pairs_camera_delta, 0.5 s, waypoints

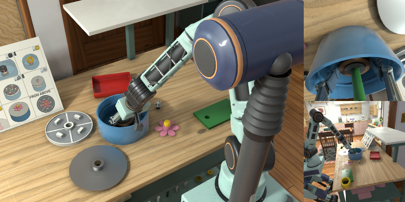R -103 70 1296, -26 36 89, -85 35 -39, 79. Camera 932, -1 -76 -64

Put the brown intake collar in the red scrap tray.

position x=-5 y=-116 z=-85 rotation rx=-0.2 ry=-0.4 rz=+0.0 grip=-9
